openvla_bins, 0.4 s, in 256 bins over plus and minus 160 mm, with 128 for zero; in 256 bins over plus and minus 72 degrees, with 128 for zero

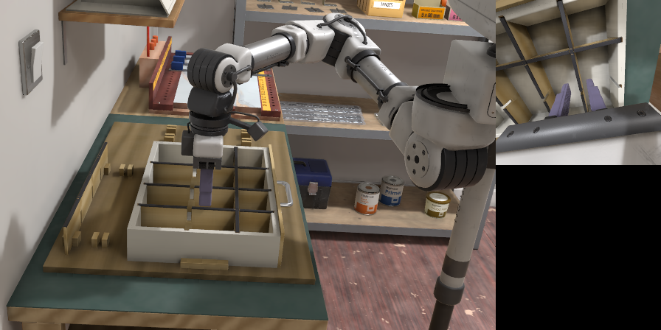R -75 51 1095, -8 91 41, 4 41 -91, 30. Base. Camera 602, 7 -91 -41

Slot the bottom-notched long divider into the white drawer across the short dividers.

86 111 139 134 94 113 70 128 128 128
